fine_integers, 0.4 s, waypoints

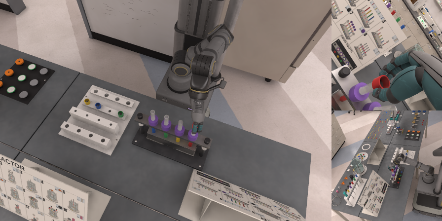R 447 178 260, 2 -2 -100, 97 26 2, 22, tips 13 20 105, 21 55 105, 6 56 105. Base. Camera 830 205 990, -47 -17 -86, -38 93 2
44683,17831,26000,19012,24675,19,2234,1310,2049,10475,2057,5519,10524,570,5568,10512,0,0,0

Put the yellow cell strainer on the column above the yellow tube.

44439,14464,29840,19545,24226,-8,4472,1303,921,10476,2058,6817,10529,573,6853,10516,0,11,0
